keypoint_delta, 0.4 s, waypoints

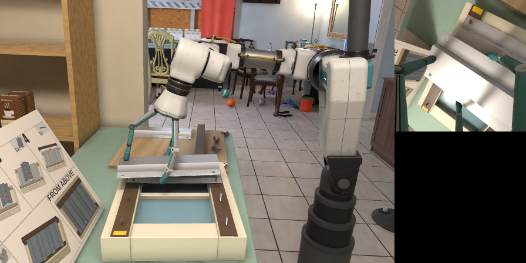R -105 362 792, -30 95 -1, 95 30 4, 128, tips 0 -66 201, 64 32 200, -65 34 200. Base. Camera 483, 1 32 95, 100 -4 0

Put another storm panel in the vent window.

R519510386516506497488494499t500500500i487497501m513497501 B500500500
